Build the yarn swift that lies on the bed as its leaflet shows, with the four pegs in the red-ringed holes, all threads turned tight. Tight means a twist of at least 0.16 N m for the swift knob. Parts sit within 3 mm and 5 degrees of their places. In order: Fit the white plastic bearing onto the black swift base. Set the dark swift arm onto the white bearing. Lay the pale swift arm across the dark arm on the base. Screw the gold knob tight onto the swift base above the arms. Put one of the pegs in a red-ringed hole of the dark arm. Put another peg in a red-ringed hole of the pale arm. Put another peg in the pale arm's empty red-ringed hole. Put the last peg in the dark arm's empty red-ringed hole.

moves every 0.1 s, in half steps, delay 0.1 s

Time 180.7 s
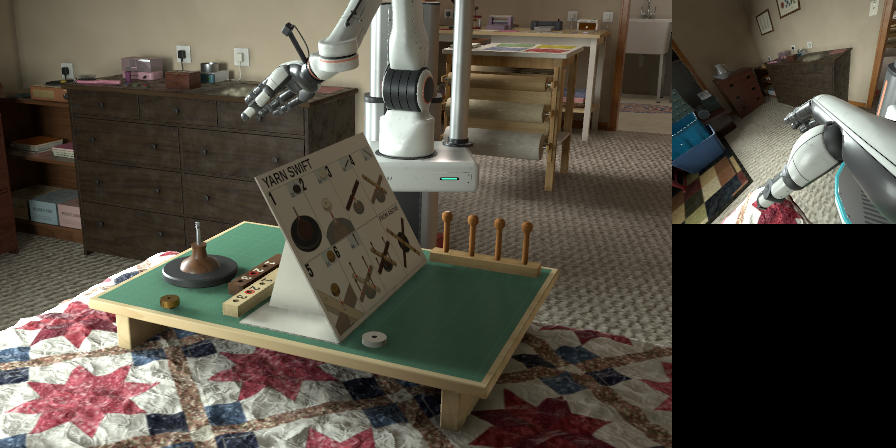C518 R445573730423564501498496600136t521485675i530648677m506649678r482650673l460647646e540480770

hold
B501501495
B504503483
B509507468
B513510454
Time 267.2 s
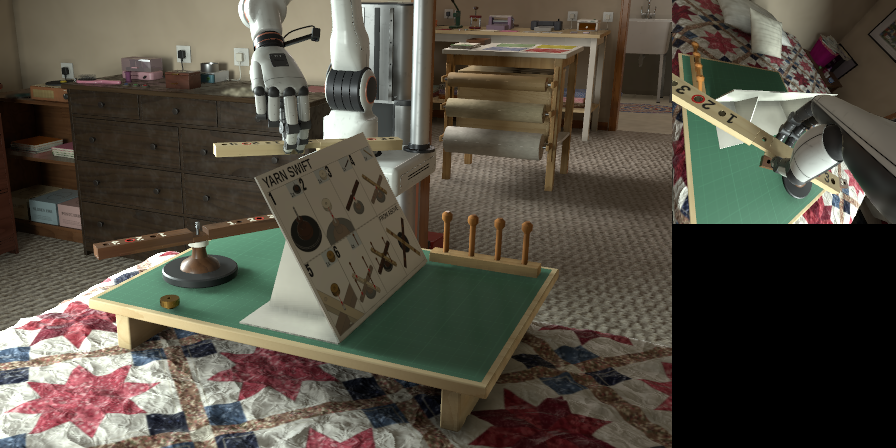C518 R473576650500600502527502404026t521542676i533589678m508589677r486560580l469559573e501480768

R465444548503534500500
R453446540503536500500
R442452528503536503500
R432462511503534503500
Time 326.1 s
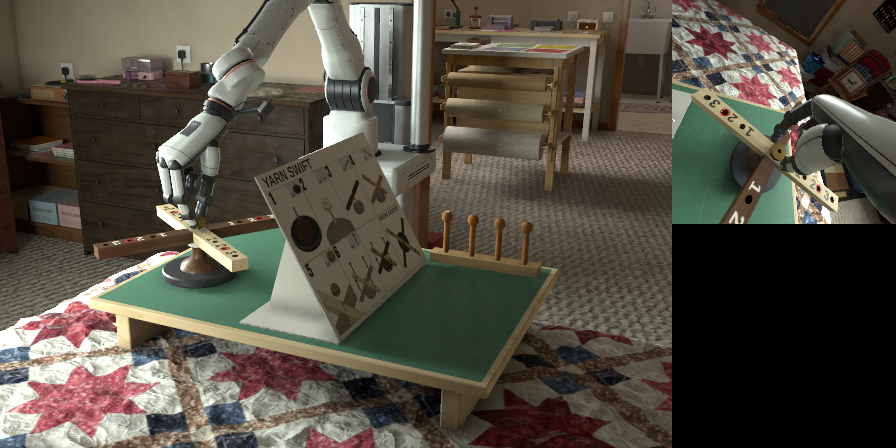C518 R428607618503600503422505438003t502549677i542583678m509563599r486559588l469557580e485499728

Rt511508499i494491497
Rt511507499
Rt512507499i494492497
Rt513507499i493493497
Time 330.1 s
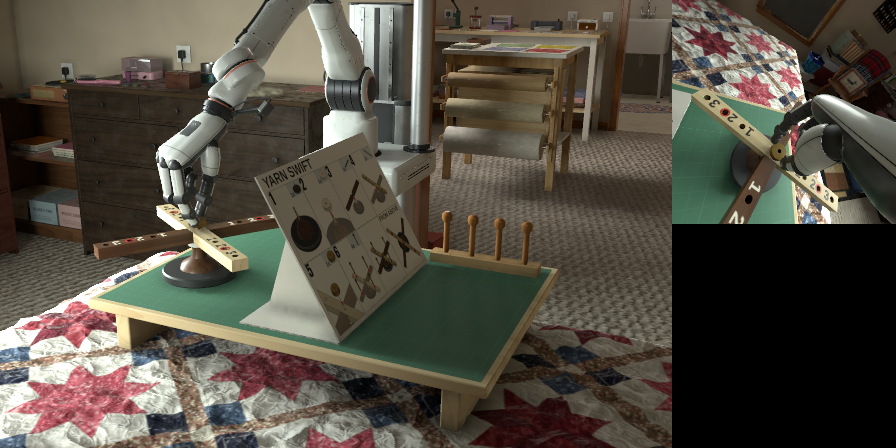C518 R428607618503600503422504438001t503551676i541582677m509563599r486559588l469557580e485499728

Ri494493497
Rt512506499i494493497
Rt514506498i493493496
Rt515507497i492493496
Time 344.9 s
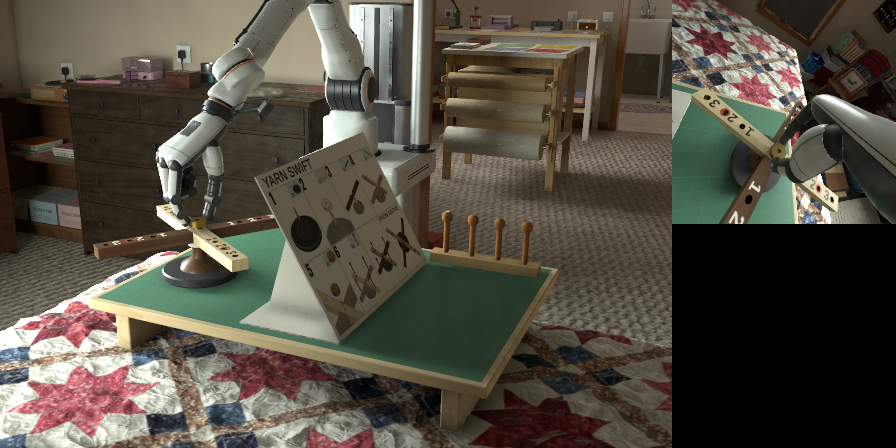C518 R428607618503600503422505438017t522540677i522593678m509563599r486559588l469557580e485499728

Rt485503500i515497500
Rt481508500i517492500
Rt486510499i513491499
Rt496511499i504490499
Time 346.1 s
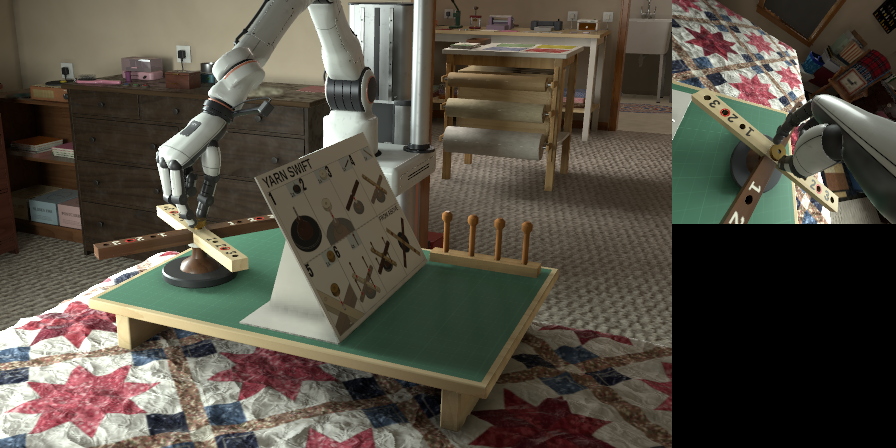C518 R428607618503600503422504438006t508547677i535585678m509563599r486559588l469557580e485499728

Rt515509497i492492496
Rt513510497i493491497
Rt511508498i495493498
Rt502490502i496508502
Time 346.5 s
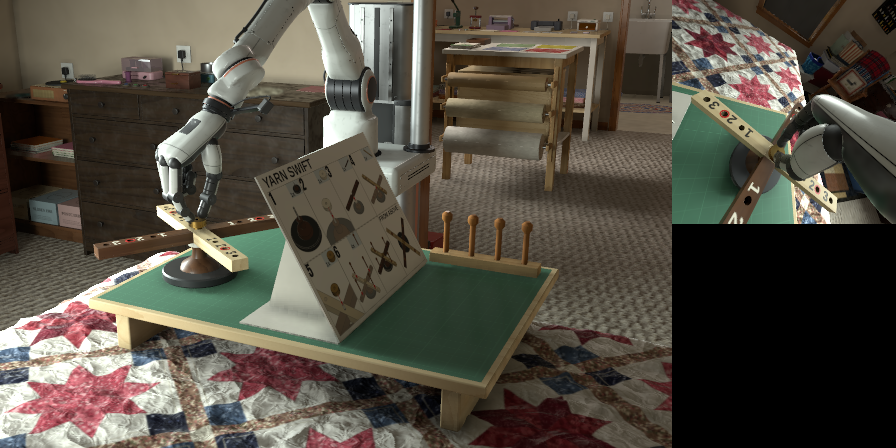C518 R428606618503600503422504437000t522552675i525582676m509563599r486559588l469557580e485499728

Rt501488502i498512502
Rt500487502i499513502
Rt495489502i504508501
Rt487493502i512500500
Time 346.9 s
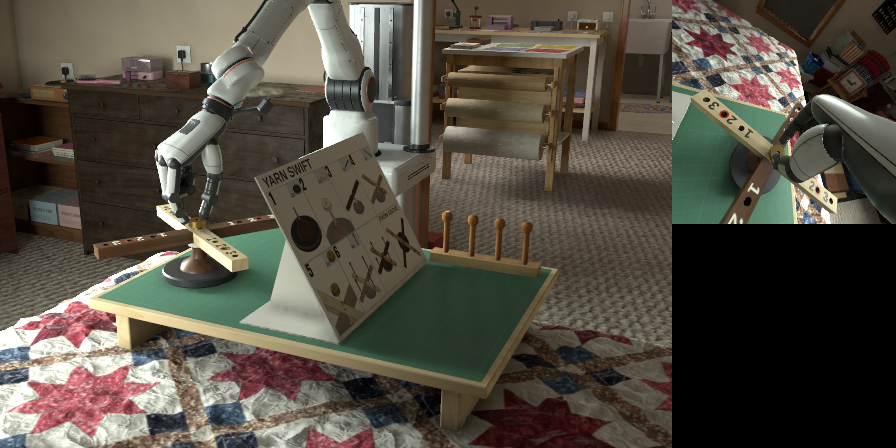C518 R427606618503600503422504438010t523547675i523594678m509564599r486559588l469557580e485499728

Rt481502501i517494500
Rt482509500i516491500
Rt492510499i508491499
Rt502511499i499489498
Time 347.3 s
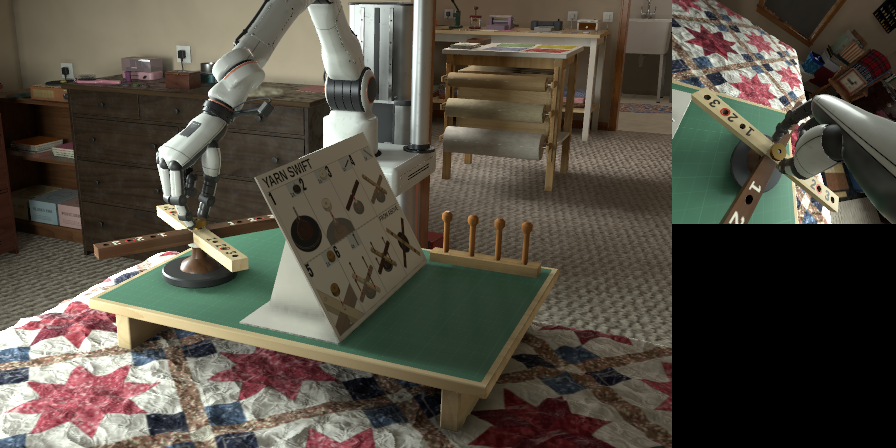C518 R428608618503600503422504438009t502545677i542588678m509563599r486559588l469557580e485499728

Rt509512498i493488497
Rt511508500
Ri495493498
Rt511506500i495494498
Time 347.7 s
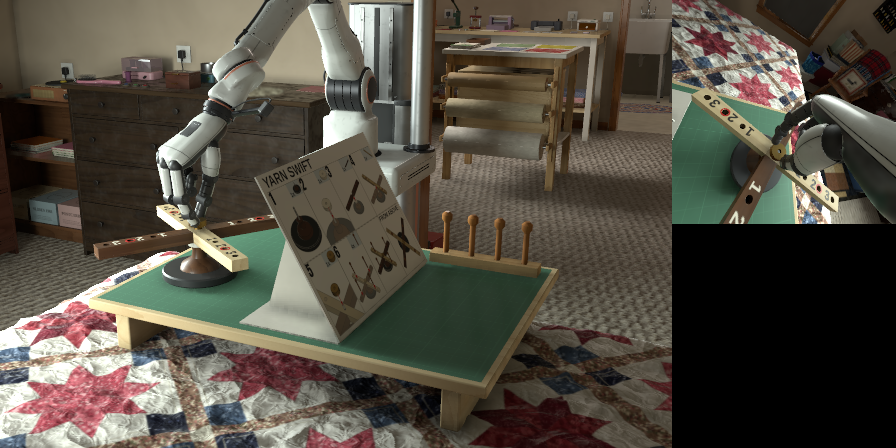C518 R428607618503600503422504438000t505551677i539582677m509563599r486559588l469557580e485499728

Rt512506498i494494497
Rt513506498i492494497
Rt514507497i492494497
Rt514509497i491493497
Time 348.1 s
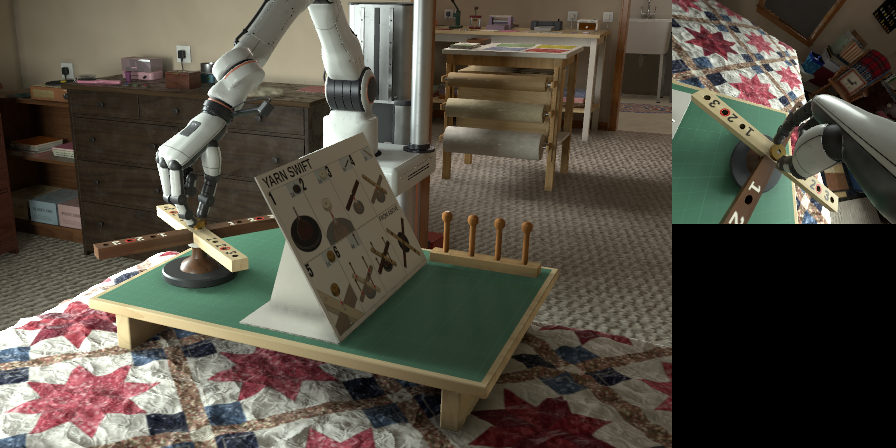C518 R428607618503600503422504438007t510547677i534586678m509563599r486559588l469557580e485499728

Rt514510497i493491497
Rt512511497i494490497
Rt506499500i496502500
Rt503496500i497504500
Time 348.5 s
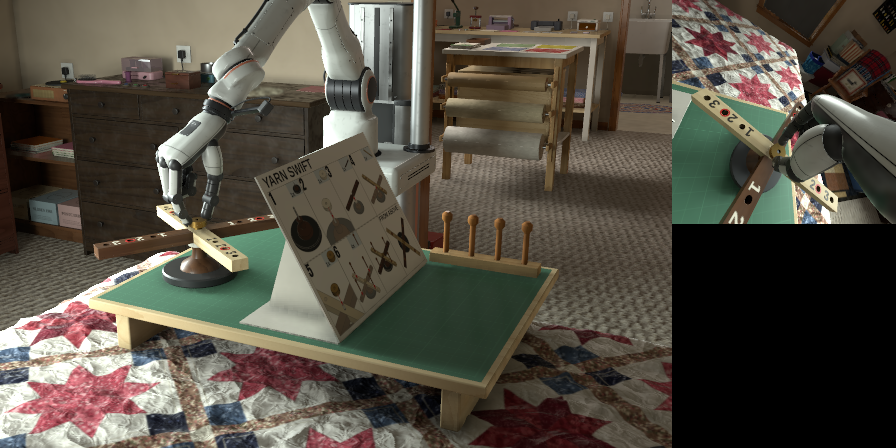C518 R428607618503600503422504438011t521544677i523589678m509563599r486559588l469557580e485499728

Rt502494500i499506500
Rt499496500i502505500
Rt490499500i509502500
Rt483504500i516496500
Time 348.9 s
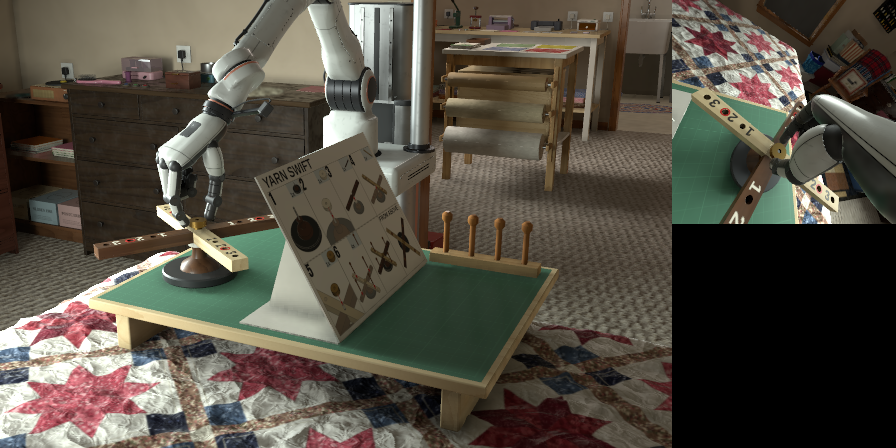C518 R428608618503600503422505438019t522539677i524595678m509564599r486559588l469557580e485499728

Rt481509500i517491500
Rt488510499i512490499
Rt498511499i502490498
Rt507512499i496489498
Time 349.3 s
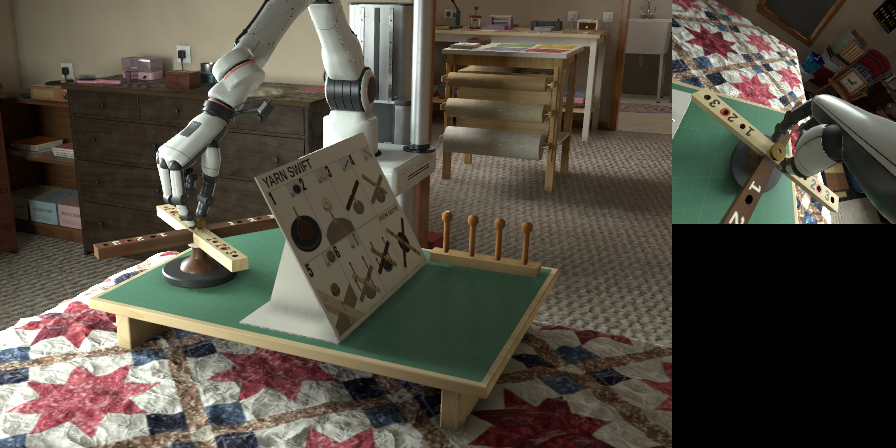C518 R428608618503600503422504438006t501547677i543586677m509563599r486559588l469557580e485499728

Rt510512499i493488497
Rt511507500i495492498
Ri495493497
Rt512506499i494494497
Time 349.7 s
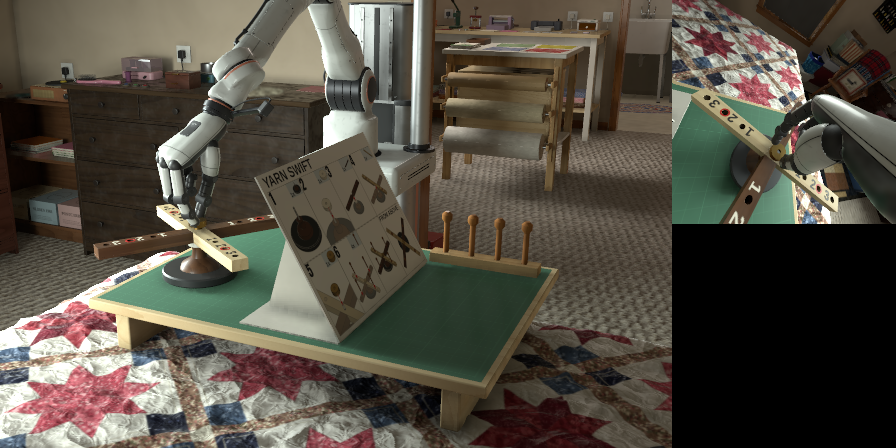C518 R428607618503600503422504438000t505551677i539582677m509563599r486559588l469557580e485499728

Rt513506498i492494497
Rt515506497i492495497
Rt514506497i492495497
R501508504t511503498i493497498
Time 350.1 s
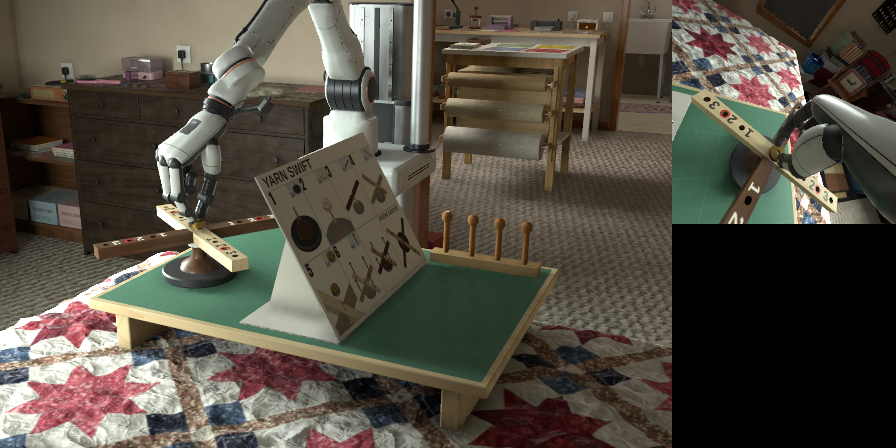C518 R428606618503600503422504437000t514553675i531581676m509563599r486559588l469557580e485499728

Rt511503499i494496499
Ri495496499
Rt505502499i498498499
Rt502495501i498506501
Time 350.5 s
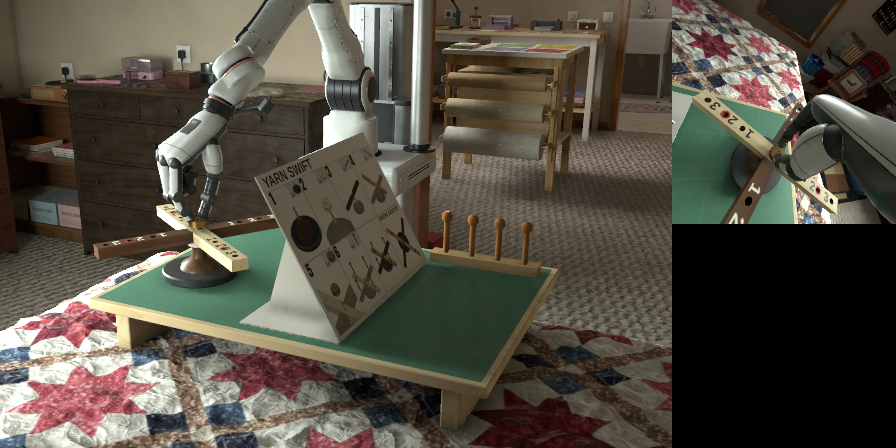C518 R428606618503600502422504437001t521551675i524582676m509563599r486559588l469557580e485499728

Rt501488501i498512502
Rt501488502i498513503
hold
Ri500504500
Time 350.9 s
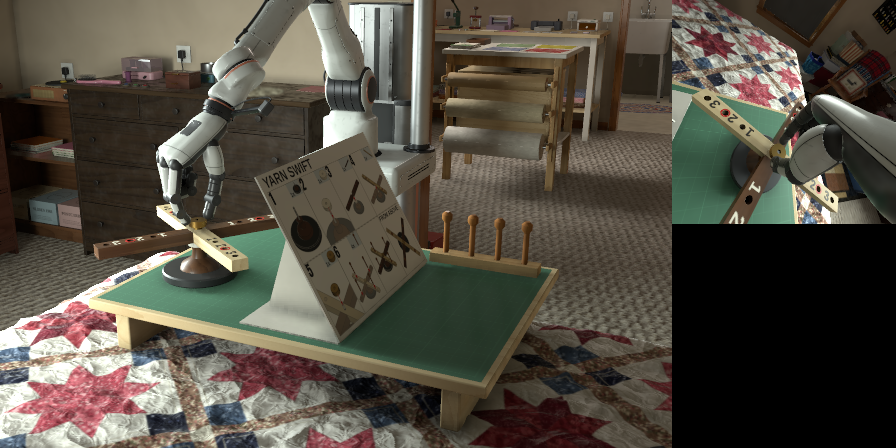C518 R428607618503600503422504437017t523540676i522594678m509564599r486559588l469557580e485499728

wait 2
Ri499500501m500499502r500500501
Rt499500500m500498506r500500503l501498504
hold
Rt499505500i500497500r500498505l501499504
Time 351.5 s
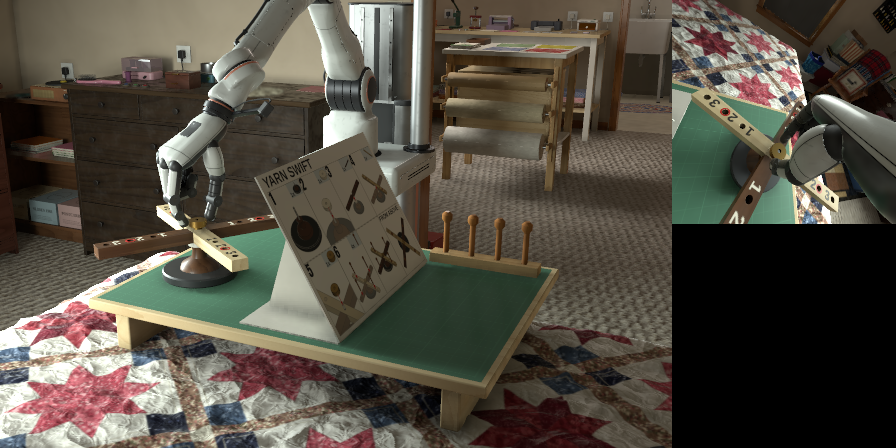C518 R428608618503600503422504438020t522538677i522596678m509562601r486559589l469557581e485499728

Ri500493500
Rt500505500
Rt500500499i500493500
Rt500504499i500495499r500500499
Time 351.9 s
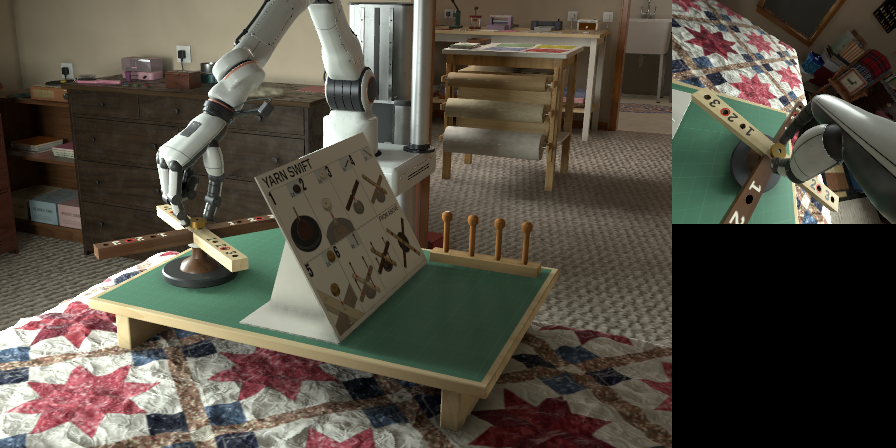C518 R428608618503600503422504438015t521541677i522592679m509561605r486557594l470556584e485499728

Rt500509498i501491497m500500497r500501497l500500497
Rt501512497i502489496m500500495r500500496l501500496
Rt500509498i501492497r500500496
Rm500500495r500500496l501501496
Rm500500496r500500496
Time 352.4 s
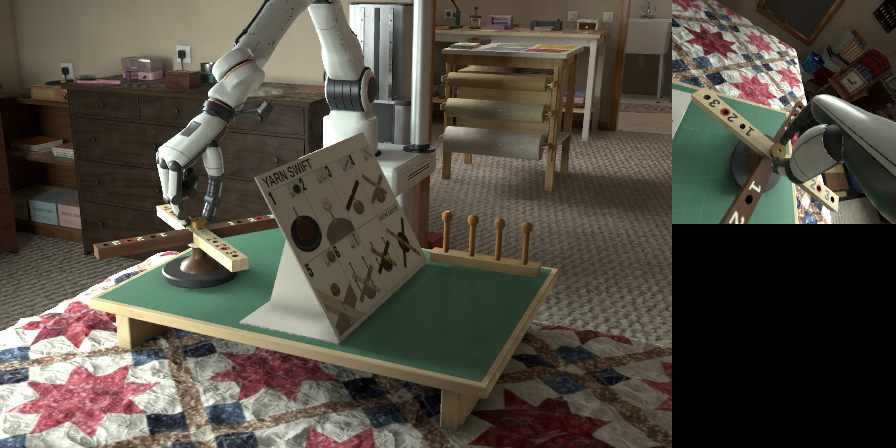C518 R428608618503600503422505438013t522542676i522591678m509562601r486557590l470556581e485499728

Ri501491498m500500496r500500496l501501497
Rm500500496r499501496l500501497
Rm500500496r499501496l500501497
Rm500500496r499501496l500501497
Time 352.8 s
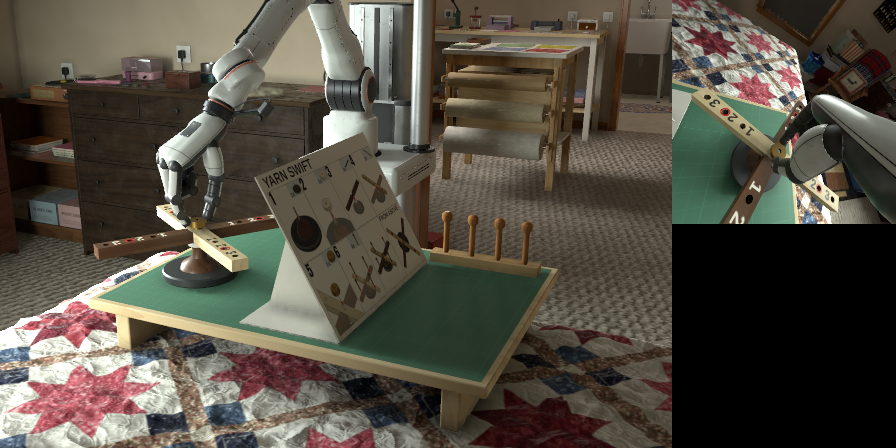C518 R428608618504600503422505438013t521542676i521591678m509562596r486557586l470557577e485499728

Rm500500496r500501496l500501497
hold
Rm500501497r500502498l500501498
hold
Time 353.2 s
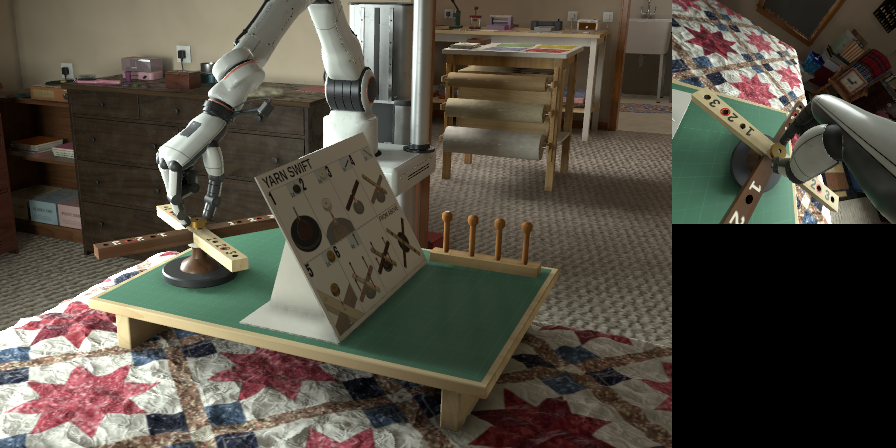C518 R428608618504600503422505438013t521542676i521591678m510562591r486558581l469559573e485499728

hold
Rm500501499r499502499
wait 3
Rt501509498m500500501r500500501l500500501
Rt500498500i500502500m500499503r500499502l500499502
Rt499495500i501505500m500499504r500499503l501499503
Rt493496500i506504500m500500504r500499503l501499503
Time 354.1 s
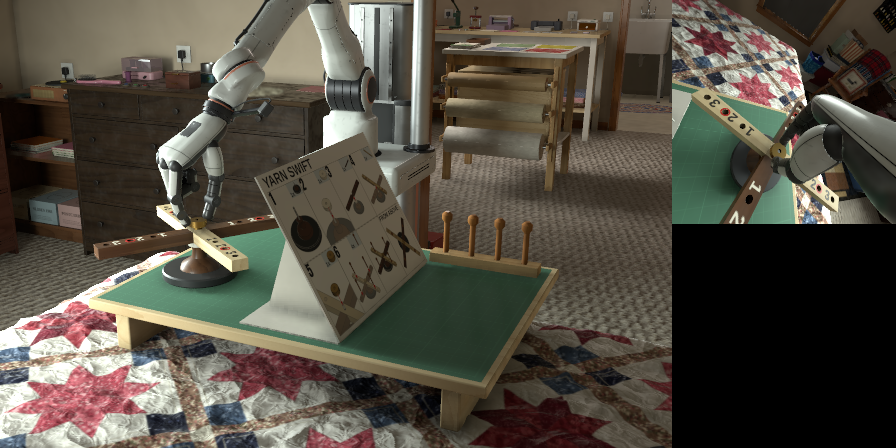C518 R428608618504600503422505438015t521542676i521592678m510563589r485560580l468559573e485499728

Rt485501500i514499500m500500503r500499503
Rt481507500i518493500m500500503r500500503l501500502
Rt484510500i516490500r500500502l501500502
Rt494511500i507490499m500500502r500500502
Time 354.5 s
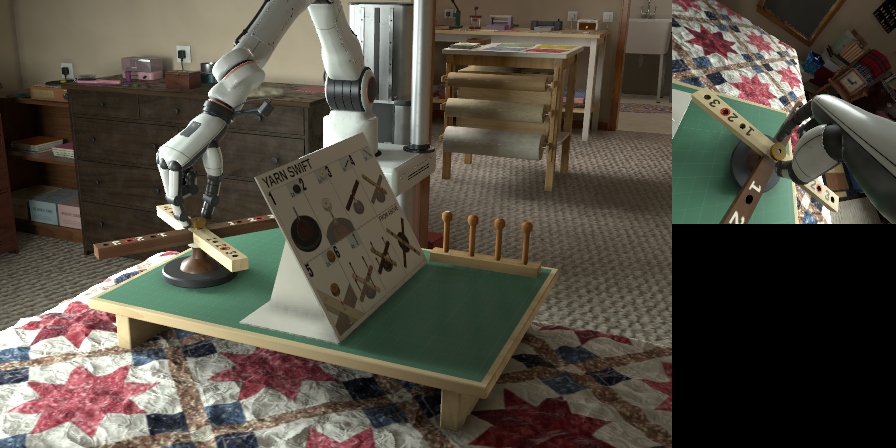C518 R428608618503600503422505438016t507540677i535593679m510563594r486559584l469558576e485499728

Rt504512499i498489498m500500502l500500501
Rt510513499i493487497l500500501
Rt511507500i494491498r500500501
Ri494492498m500500501
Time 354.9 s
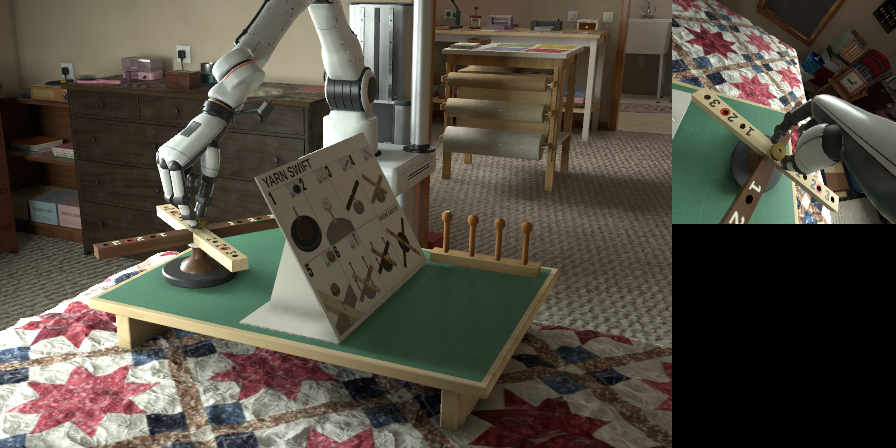C518 R428608618503600503422504438000t502551676i541583678m510563597r486559586l469558578e485499728

Rt511506499i493493497l501500501
Rt513505499i493493497
R500500503t515505498i492493496
Rt516505498i492493497r500500501
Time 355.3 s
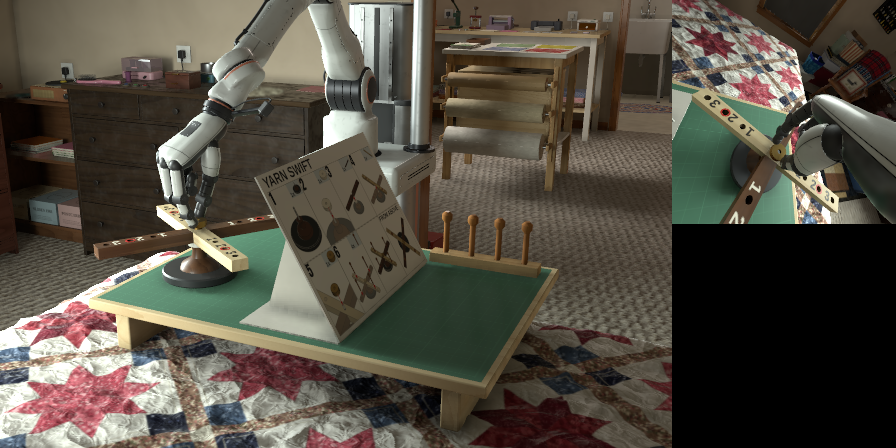C518 R428607618503600503422504437002t504550676i536585678m510563597r486559587l469558579e485499728

Rt516506498i491493497
Rt514506498i492493497m500500501
Rt510503499
Rt506503499i497497499
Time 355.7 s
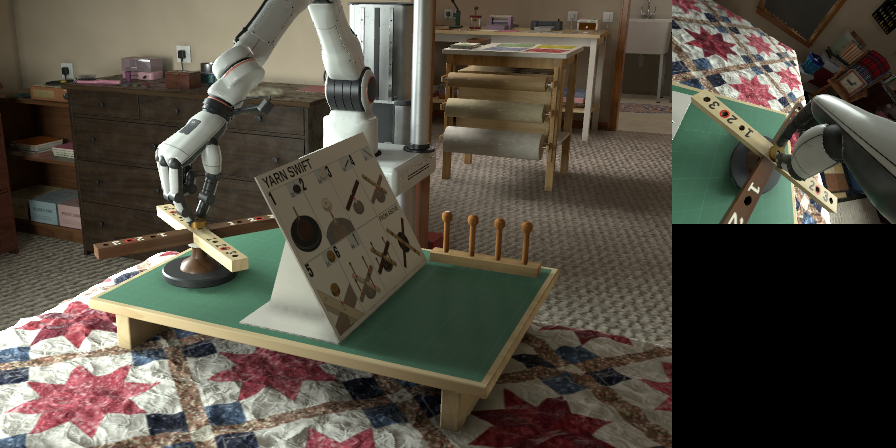C518 R428606618503600502422504437000t516552675i526583677m510563598r486559588l469558579e485499728

Rt503497500i498504501
Rt502489501i498511502
Rt502487502i498514503
hold
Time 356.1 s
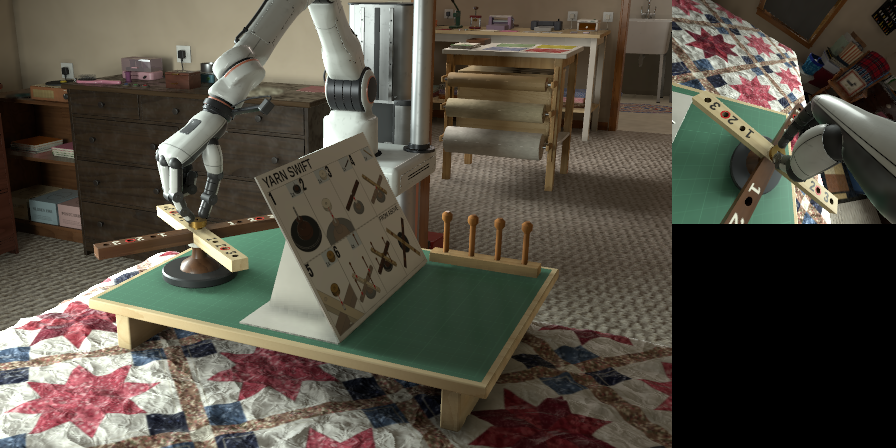C518 R428606618503600502422504437003t521548675i523582676m510563598r486559588l469558579e485499728

hold
hold
Ri500502500
Ri500499500m500500501
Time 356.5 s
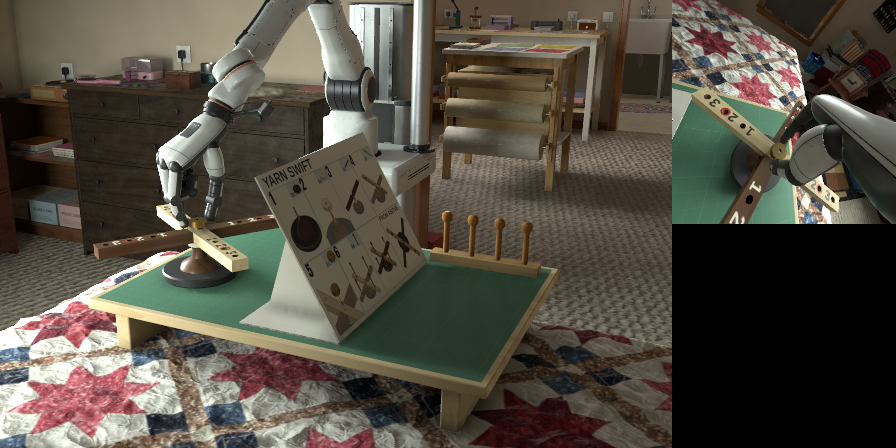C518 R428608618503600503422505438020t522538677i522595679m510563598r486559588l469558579e485499728

Ri500500499m499499505r500498504l500499502
Rm499498506r500497505
Rt500502500i500496500m499499506r500498505l501498505
R503500503t500506500i500495500
